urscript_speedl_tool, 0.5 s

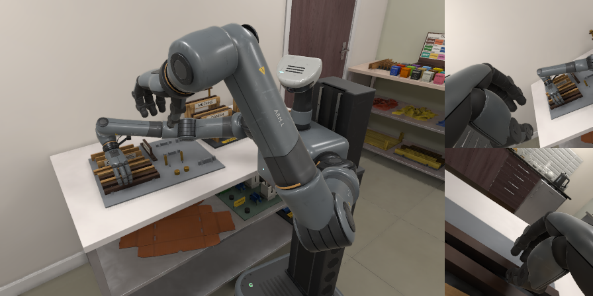R -415 684 996, 17 96 -20, 47 -26 -84, 19, tips 17 29 124, 25 64 125, 6 65 124, -14 65 121. L -124 220 549, -21 92 34, 62 39 -68, 29, tips 17 -24 123, 26 -70 125, 6 -70 124, -15 -70 121. Base. Camera 728, -1 48 88, 100 3 0

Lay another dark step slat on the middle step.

speedl(in_tool([0.000, 0.008, 0.027, 0.00, 0.00, 0.00]), a=5) # right
rq_move(205) # right
set_thumb([0.000, 0.000, 0.000]) # right
set_index([0.000, 0.000, 0.000]) # right
set_middle([0.000, 0.000, 0.000]) # right
set_ring([0.000, 0.000, 0.000]) # right
speedl(in_tool([0.000, 0.000, 0.000, 0.00, 0.00, 0.00]), a=5) # left
rq_move(178) # left
set_thumb([0.000, 0.000, 0.000]) # left
set_index([0.000, 0.000, 0.000]) # left
set_middle([0.000, 0.000, 0.000]) # left
set_ring([0.000, 0.000, 0.000]) # left
set_base([0.000, 0.000, 0.000])
